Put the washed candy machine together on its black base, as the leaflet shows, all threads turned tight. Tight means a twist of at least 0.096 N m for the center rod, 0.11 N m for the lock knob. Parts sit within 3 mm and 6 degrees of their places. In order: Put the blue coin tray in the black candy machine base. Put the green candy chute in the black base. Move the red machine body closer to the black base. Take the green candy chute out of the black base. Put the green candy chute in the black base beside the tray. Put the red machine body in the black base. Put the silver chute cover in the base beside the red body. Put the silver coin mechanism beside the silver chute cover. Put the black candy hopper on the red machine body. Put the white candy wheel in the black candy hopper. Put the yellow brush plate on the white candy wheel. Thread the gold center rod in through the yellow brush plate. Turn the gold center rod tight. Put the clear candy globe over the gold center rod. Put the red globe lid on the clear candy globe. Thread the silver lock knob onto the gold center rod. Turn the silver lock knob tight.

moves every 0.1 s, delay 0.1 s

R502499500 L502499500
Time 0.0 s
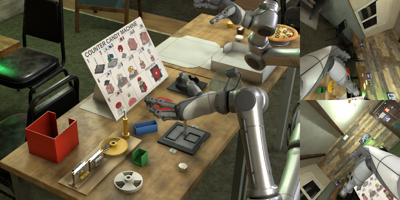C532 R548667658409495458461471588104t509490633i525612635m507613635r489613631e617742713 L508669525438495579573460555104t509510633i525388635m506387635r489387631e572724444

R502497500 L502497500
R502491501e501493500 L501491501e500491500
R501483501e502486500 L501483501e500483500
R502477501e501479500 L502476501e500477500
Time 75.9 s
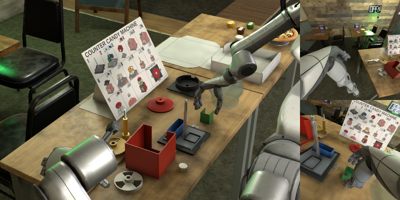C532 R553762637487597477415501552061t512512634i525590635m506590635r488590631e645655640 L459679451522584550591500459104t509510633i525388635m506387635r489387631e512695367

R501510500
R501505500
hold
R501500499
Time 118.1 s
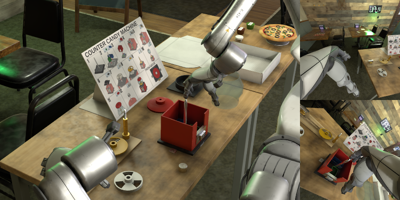C532 R541726600511598517417500556091t510497634i525607636m506602635r489605631e602617623 L459679451522584550591500459104t509510633i525388635m506387635r489387631e512695367

R462499483494499504500t501509500i500490500m500490500r500489500e472502491
R458499480494499505500t502509500i500489500m500489500r500489500
R456499479494499505500t502510500i500490500m500489500r500489500
R455499480493499505500t502509500i500490500m500495500r500490500
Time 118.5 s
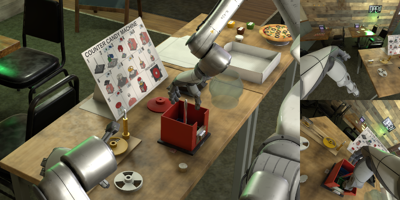C532 R525726593507599510417500556067t512508634i525593636m506589636r489592631e590618619 L459679451522584550591500459104t509510633i525388635m506387635r489387631e512695367

R455499480493500505500t502509500i500490500m500495500r500495500
R455499480493499506500t500503500i500498500r500496500e472510490
R455499480493499506500t500498500i500499500m500498500r500499500
R456499480493499505500t500501500i500498500r500499500
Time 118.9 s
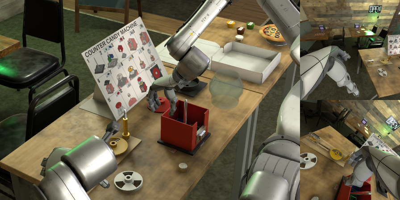C532 R505726583501600500416501555047t513519634i525582636m506581636r489583631e578622615 L459679451522584550591500459104t509510633i525388635m506387635r489387631e512695367

R455501480493499505500i500498500m500499500
R455502480494500506500t501510499i500494499m500497499
R455503480494500506500t500501500i500499500m501500500
R455505480493499506500t500501500m500501500e472520486
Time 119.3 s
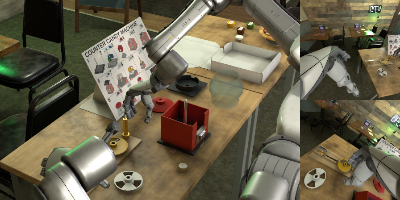C532 R485727574495599491416501554044t514520634i525581636m506580635r489582631e566629610 L459679451522584550591500459104t509510633i525388635m506387635r489387631e512695367

R455507481493499506500t500498500
R456508480493499506500
R456510481493500505500
R457512482494500505500
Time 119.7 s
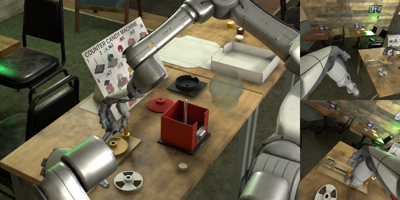C532 R465730564489597480415501553043t514521634i525580636m506581635r489582631e555638605 L459679451522584550591500459104t509510633i525388635m506387635r489387631e512695367

R460516482494500505500
R463520483495499505500
R468523486495500505500
R475523490496500505500
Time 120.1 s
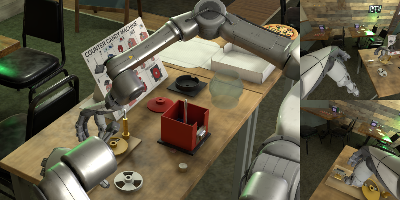C532 R446737555485595472415501552043t514521634i525580636m506581635r489582631e544652598 L459679451522584550591500459104t509510633i525388635m506387635r489387631e512695367

R483518493
R491512496499500502500
R497505499
hold
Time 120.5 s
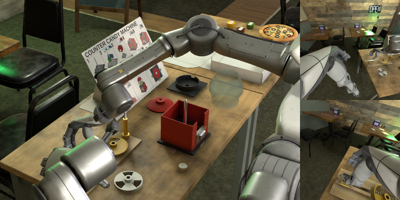C532 R438745551482593468415501552043t514521634i525580636m506581635r489582631e539663593 L459679451522584550591500459104t509510633i525388635m506387635r489387631e512695367

hold
hold
R502503500
R502508500500500501500
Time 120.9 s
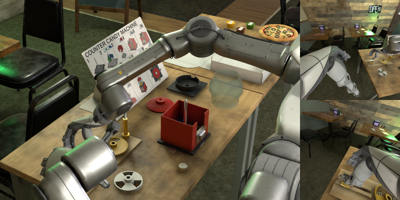C532 R437746551481593468415500552043t514521634i525580636m506581635r489582631e539663593 L459679451522584550591500459104t509510633i525388635m506387635r489387631e512695367

R502514501
R502519501
R502522501
R502523500
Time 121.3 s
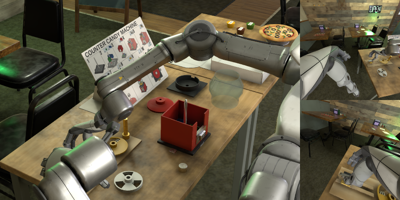C532 R438752551480593468414500552043t514521634i525580636m506581635r489582631e538667592 L459679451522584550591500459104t509510633i525388635m506387635r489387631e512695367

R502520500
R502515501
R502509500
R502505499
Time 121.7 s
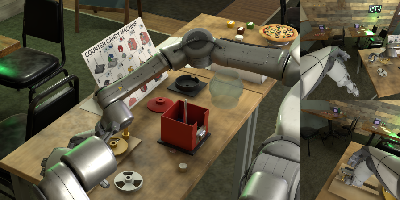C532 R438761552480593468414500552043t514521634i525580636m506581635r489582631e537672591 L459679451522584550591500459104t509510633i525388635m506387635r489387631e512695367

hold
hold
hold
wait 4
Rt500503500i500495500m500496500r500497500
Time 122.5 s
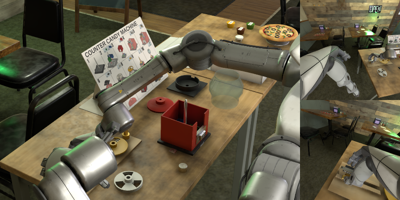C532 R438762551480593468415500552043t514521634i525580636m506581635r489582631e537673590 L459679451522584550591500459104t509510633i525388635m506387635r489387631e512695367

Rt501506501i500492500m500493500r500493500
Rt502509501i500489500m500490500r500490500
Rt502511500i500489500m500489500r500489500
Rt502511500i500493500m500489500r500489500
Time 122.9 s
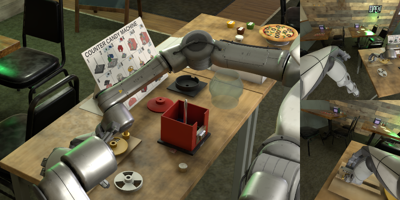C532 R438762551480593468415500552027t515528635i525571636m506572635r489574631e537673590 L459679451522584550591500459104t509510633i525388635m506387635r489387631e512695367

Rt501505500i500493500m500495500r500495500
Rt500500499i500497499m500499499r500495500
R502499500t501511496i499492497m500498498r500498499
Rt502522492i498489495m500495497r500497499
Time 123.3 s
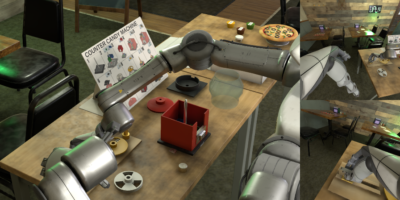C532 R438762551480593468415500552019t515531635i525565636m506567635r489566632e537673590 L459679451522584550591500459104t509510633i525388635m506387635r489387631e512695367

Rt503529489i498486494m500493497r500497499
R502497500t502524492i499487496m500494498
R502495500t501519494i499489496m500495498r500497499
R502490500t501518494
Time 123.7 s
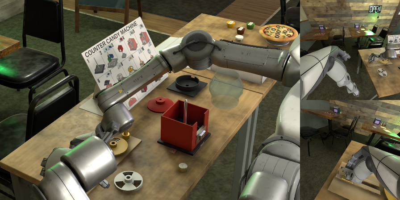C532 R438762551480593468415500552015t516534634i525565635m506566635r489566632e537673590 L459679451522584550591500459104t509510633i525388635m506387635r489387631e512695367

R502483500t501519494i498489496
R502476500t502520493
R502469500t502520493
R502471501t502523492i498487496m500494498e502483501
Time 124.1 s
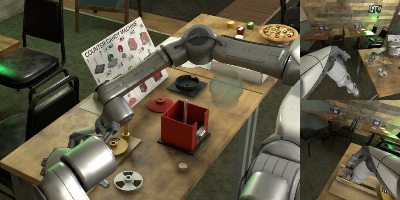C532 R438755551480593468415499552016t516534634i525565635m506566635r489566631e538669591 L459679451522584550591500459104t509510633i525388635m506387635r489387631e512695367

R502478500t502526491i498485495m500493498r500496499
R502486500t502527490i498484494m500493497
Rt502527490
Rt502526490r500495498
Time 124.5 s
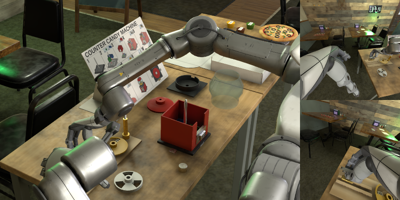C532 R438747551480593468415499552015t516534634i525565636m507566635r489566632e539662592 L459679451522584550591500459104t509510633i525388635m506387635r489387631e512695367

Rt502526490i498485494m499493497
Rt502526490
R503496501t502527490r500496499
R505490502t502527490
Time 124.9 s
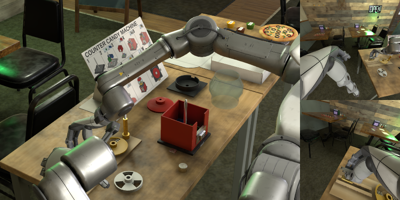C532 R438747551480593468415500552015t516534634i525565635m506566635r489566631e539662592 L459679451522584550591500459104t509510633i525388635m506387635r489387631e512695367

R510482504t502527490
R516474507t502526490
R524470511t502526490r500495498
R531468515t502526490
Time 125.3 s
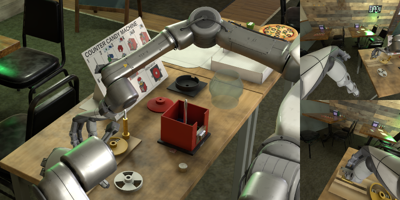C532 R442739554480593468415499552015t516534634i525565635m506566635r489566632e542656596 L459679451522584550591500459104t509510633i525388635m506387635r489387631e512695367

R538471517499500499500t502526490
R542475519t502526490r500496499
R544480521t502526490
R547483522t502526490
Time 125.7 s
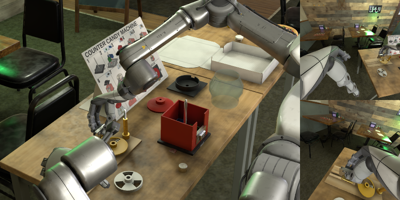C532 R458727561479592468415499552015t516534634i525565635m506566635r489566631e554644607 L459679451522584550591500459104t509510633i525388635m506387635r489387631e512695367

R548486522t502526490r500495498e536480523
R549488522500500498500t502526490
R549490521t502526490
R549493522t502526490
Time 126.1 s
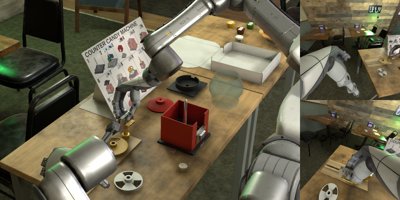C532 R480722572480593468415500553015t516534634i525565635m506566635r488565631e574633620 L459679451522584550591500459104t509510633i525388635m506387635r489387631e512695367

R548495523t502526490
R548497523t502526490
R549498522499500498500t502526490e544496516
R549499522t502526490e547496514
